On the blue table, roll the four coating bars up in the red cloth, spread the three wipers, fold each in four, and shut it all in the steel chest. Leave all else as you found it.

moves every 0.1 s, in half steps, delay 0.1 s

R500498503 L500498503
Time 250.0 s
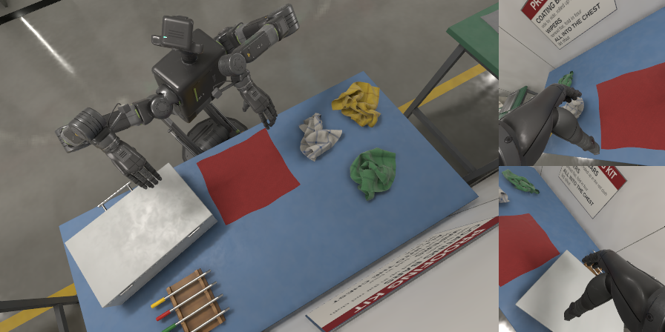C567 R406711338500600500577500436096t515488623i521606624m504606625r487607622l472604602e334715373 L496729394500600500424500565096t515512623i521394624m504394625r487393622l472396602e524693474

R500492503 L500492503e501504493
R499478504e497484500 L499478504498500499500e505506485
R498460506498500499500e493466502 L498460506e504500483
R498446506e492450506 L498446506e502490483
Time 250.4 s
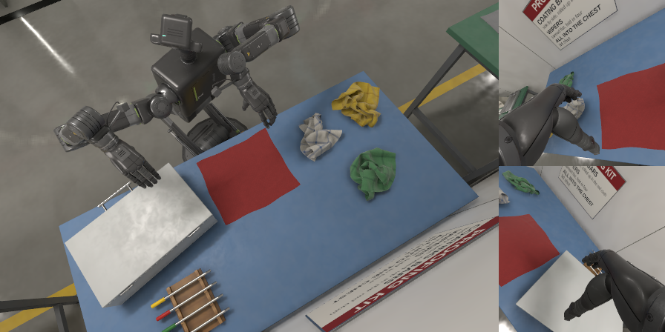C567 R405707338500600500577500436096t515488623i521606624m504606625r487607622l472604602e333711373 L496724395501600500424501565096t515512623i521394624m504394625r487393622l472396602e525693473

R499440504e494438510 L499440504e497486482
R500446503e493442508 L500450503e496484486
R502450501e495446506 L502452501e494480489
R503456500e493452505 L503458500e494480489
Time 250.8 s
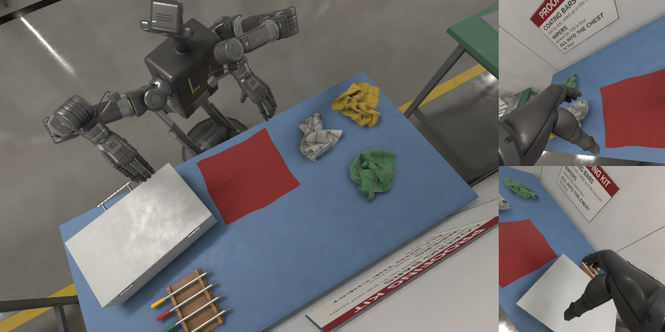C567 R405696339501600500577499436096t515488623i521606624m504606625r487607622l472604602e332699375 L495713395501600499424501565096t515512623i521394624m504394625r487393622l472396602e524690470

R504458501e495452503 L503460500e495480490
R504456501e495450503 L503458500e495482488
R506460500e497452500 L504460501e496488486
R504470498e495466496 L504474501e497498485
